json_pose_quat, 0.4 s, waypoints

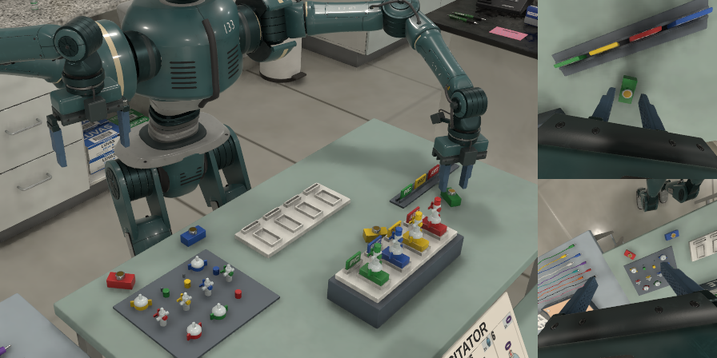R 320 -358 289, 0 0 -100, 0 100 0, 110. L 537 398 46, 0 -1 -100, 33 94 -1, 42. Base. Camera 1382 -754 946, -67 50 -55, 59 81 1
{"right": {"position": [0.320, -0.358, 0.289], "rotation": [0.000, 0.000, 1.000, 0.000], "gripper": 0.110}, "left": {"position": [0.537, 0.398, 0.046], "rotation": [0.000, -0.169, -0.986, 0.004], "gripper": 0.042}, "base": [0.000, 0.000, 0.000]}

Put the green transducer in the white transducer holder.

{"left": {"position": [0.537, 0.398, 0.023], "rotation": [0.000, -0.165, -0.986, 0.004], "gripper": 0.028}}
